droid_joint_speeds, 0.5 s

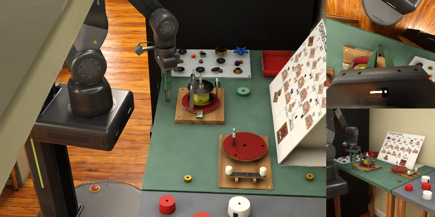R joints -34 16 126 0 38 2, 305 86 63, 0 0 -100, -53 85 0, 21. Torso joints 464. Base. Camera 729 -1367 1041, -24 78 -58, 96 26 -4

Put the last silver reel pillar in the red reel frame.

[0.02, -0.19, -0.11, 0.00, 0.30, -0.02, 1.00, 0.000, 0.000, 0.000, 0.000]
